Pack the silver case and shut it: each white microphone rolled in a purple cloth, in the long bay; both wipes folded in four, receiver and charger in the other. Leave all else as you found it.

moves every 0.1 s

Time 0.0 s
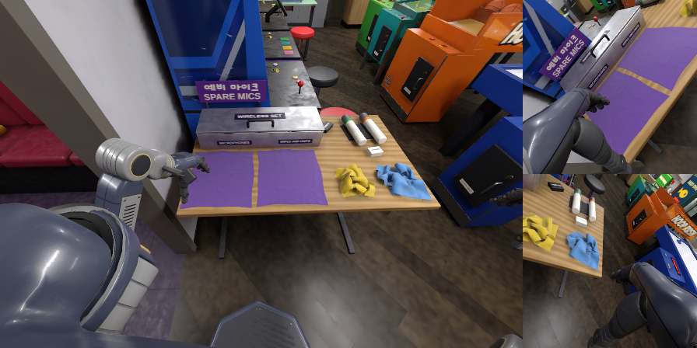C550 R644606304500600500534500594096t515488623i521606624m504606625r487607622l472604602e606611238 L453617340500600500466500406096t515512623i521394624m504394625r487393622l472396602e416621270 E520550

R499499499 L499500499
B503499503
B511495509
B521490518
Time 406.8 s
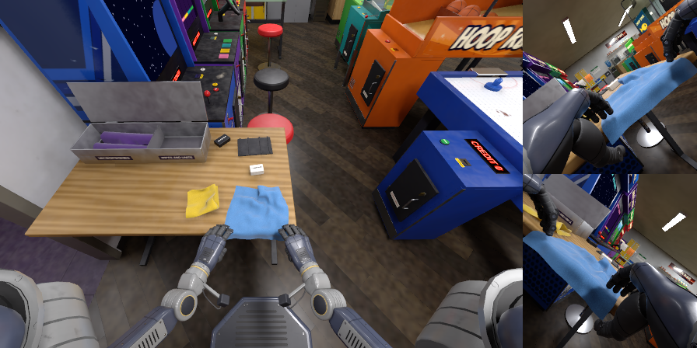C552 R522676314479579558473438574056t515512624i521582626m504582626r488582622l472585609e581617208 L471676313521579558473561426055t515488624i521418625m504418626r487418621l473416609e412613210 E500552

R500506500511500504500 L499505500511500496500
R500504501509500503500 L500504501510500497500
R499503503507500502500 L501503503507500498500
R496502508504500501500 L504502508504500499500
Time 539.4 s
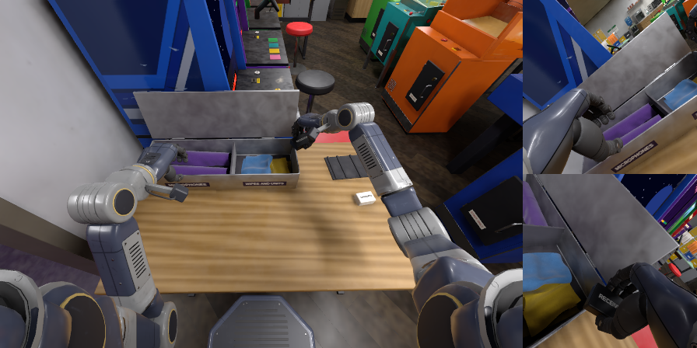C552 R535623385491599514448483584041t516518624i521574625m504574625r487574621l472571609e586606292 L447604338504591542492542410032t515477625i521429625m504430625r488430622l473427609e443632250 E500552

R460496489501513500500
R461498490500512500500
R463499491499511500500e482499510
R463500491499510500500e481496512
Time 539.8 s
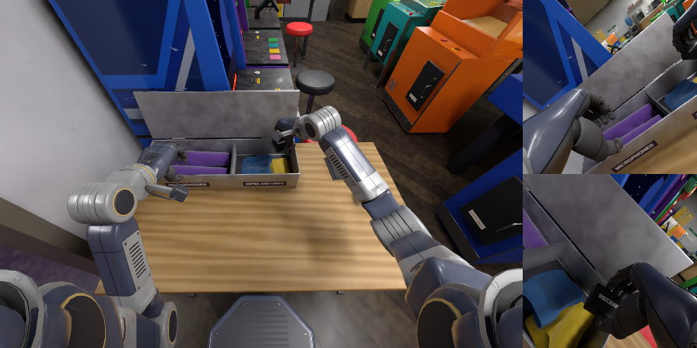C552 R518622381494599515465483592041t516518624i521574625m504574625r487574621l472571609e578607295 L447604339504591542492542410032t515477625i521429625m504430625r488430622l473427609e444632250 E500552

R462501492499510500500
R462503493498510499500 L500500499
R464504493498510499500
R467505494499509500500
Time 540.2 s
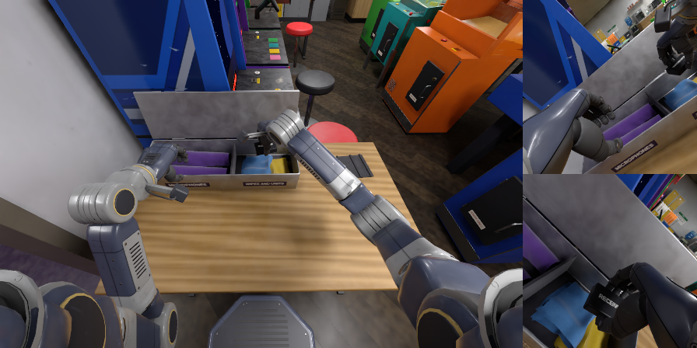C552 R502623378497599514479486597041t516518624i521574625m504574625r487574621l472571609e567606300 L447605339504591542492542410032t515477625i521429625m504430625r488430622l473427609e444632250 E500552

R472506495499509500500
R478510496498508500500
R483516496498506500500t499514497r501498500
R487523497498505500500e488501501
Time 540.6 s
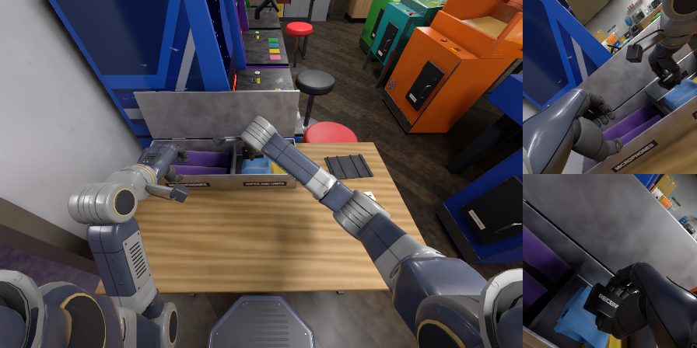C552 R492628377499599511491489599041t516518624i521574625m504574625r488575622l472571609e558605303 L447605339504591542492542410032t515477625i521429625m504430625r488430622l473427609e444632250 E500552

R491527498498504500500e491502499
R495524499499503500500e493504497
R497519498e495504497
R499512498500501500500
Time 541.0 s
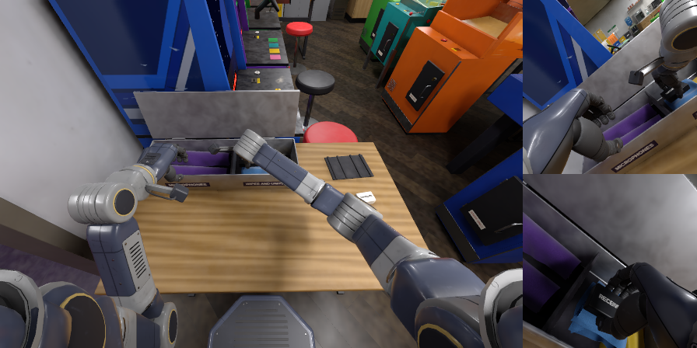C552 R489639376499600509495491599041t515518624i521573625m504574625r488575622l472571609e555606301 L447604339504591542492542410032t515477625i521429625m504430625r488430622l473427609e444632250 E500552

hold
R500500499
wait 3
R501499499
R502499499
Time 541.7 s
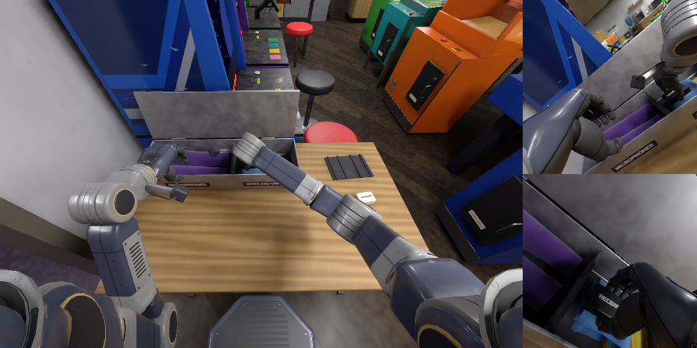C552 R488640376499600509496491599041t515518624i521573625m504574625r488575622l472571609e555607301 L447604339504591542492542410032t515477625i521429625m504430625r488430622l473427609e444632250 E500552

hold
hold
hold
R500501499
R501503499499500500500t501514498m500496500
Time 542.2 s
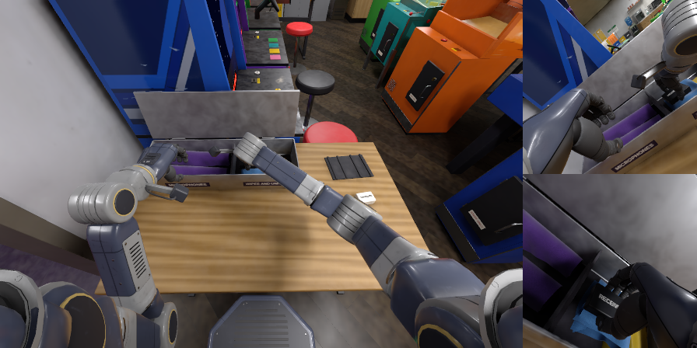C552 R489641376499600509496491599041t515518624i521573625m504574625r488575622l472571609e555607301 L447604339504591542492542410032t515477625i521429625m504430625r488430622l473427609e444632250 E500552

R501505499
R501507500
R501508500
R501508500
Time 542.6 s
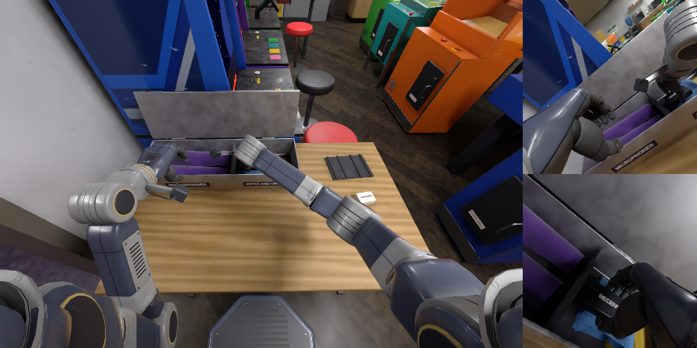C552 R489644377499600508496492600041t516518624i521574625m504574626r488575622l472571609e555607300 L447604339504591542492542410032t515477625i521429625m504430625r488430622l473427609e444632250 E500552

R501508499
R501508499
R500507500499500500500
R501507500
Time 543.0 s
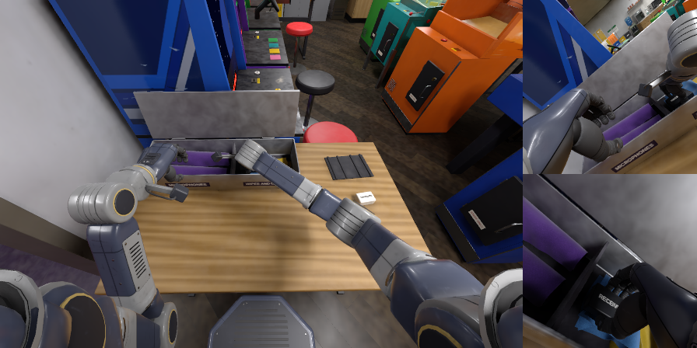C552 R489647377499600508496492600041t516518624i521574625m504574626r488575622l472571609e554608300 L447604339504591542492542410032t515477625i521429625m504430625r488430622l473427609e444632250 E500552

R501506500
R501506500
R501504499
R501502499
